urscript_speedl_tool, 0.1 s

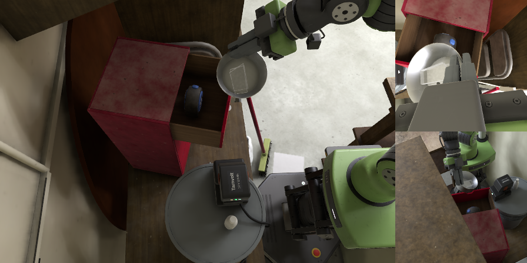R 72 489 408, -70 70 12, -11 -27 96, 7. Camera 1063, -2 91 40, 100 2 0

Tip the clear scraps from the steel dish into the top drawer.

speedl(in_tool([0.088, 0.016, 0.071, -0.45, -0.16, -0.56]), a=5)
rq_move(255)
